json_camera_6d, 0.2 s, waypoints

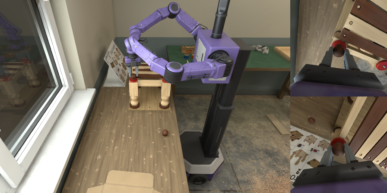R -73 -292 1451, -1 80 60, 55 50 -67, 37. L -78 -148 1236, 0 80 60, 98 -12 17, 36. Base. Camera 897, 0 -80 -60
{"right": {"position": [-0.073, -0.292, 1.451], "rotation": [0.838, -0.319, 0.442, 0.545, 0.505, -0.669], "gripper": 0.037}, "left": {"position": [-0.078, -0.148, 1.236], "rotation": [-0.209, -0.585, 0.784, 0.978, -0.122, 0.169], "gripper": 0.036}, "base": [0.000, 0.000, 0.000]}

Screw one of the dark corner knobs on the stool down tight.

{"right": {"position": [-0.074, -0.290, 1.451], "rotation": [0.840, -0.319, 0.440, 0.543, 0.499, -0.675], "gripper": 0.023}, "left": {"position": [-0.079, -0.140, 1.240], "rotation": [-0.203, -0.586, 0.785, 0.979, -0.119, 0.164], "gripper": 0.026}, "base": [0.000, 0.000, 0.001]}
